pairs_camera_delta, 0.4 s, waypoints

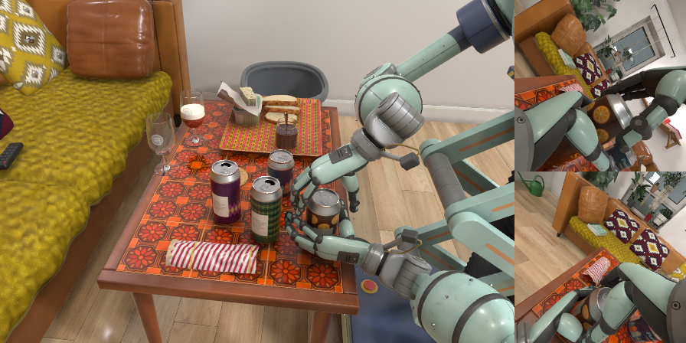R 135 71 759, -1 79 62, -100 3 -5, 94, tips 15 -8 124, 21 101 125, 4 101 125, -13 102 121. L 122 82 816, -33 -65 68, 94 -23 24, 96, tips 15 13 123, 21 -106 124, 4 -106 125, -13 -107 122. Camera 641, 1 -80 -60

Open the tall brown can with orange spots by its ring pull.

R: grip=-15 thumb thumb_x=+0 thumb_y=+8 thumb_z=+1 index index_x=+0 index_y=-7 index_z=+0 middle middle_x=+0 middle_y=-8 middle_z=+0 ring ring_x=+0 ring_y=-10 ring_z=+0 | L: position x=+0 y=+0 z=+0 thumb thumb_x=+0 thumb_y=+0 thumb_z=+0 index index_x=+0 index_y=+0 index_z=+0 middle middle_x=+0 middle_y=+0 middle_z=+0 ring ring_x=+0 ring_y=+0 ring_z=+0
